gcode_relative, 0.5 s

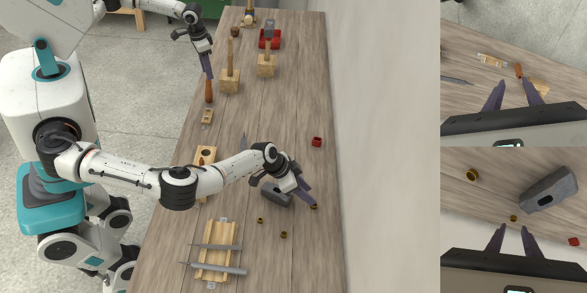R 715 -375 844, 60 -16 -79, 25 97 0, 43. L 603 252 943, 19 -1 -98, 4 100 0, 48. Base. Camera 175 -1013 1813, 26 68 -69, 93 -36 0

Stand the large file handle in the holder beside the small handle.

T1 G91 G1 X20.5 Y-9.3 Z-15.7 A-0.1 B-0.9 C-0.4 S43.2
T2 G91 G1 X5.4 Y15.3 Z-15.8 A0.2 B0.9 C2.0 S48.3
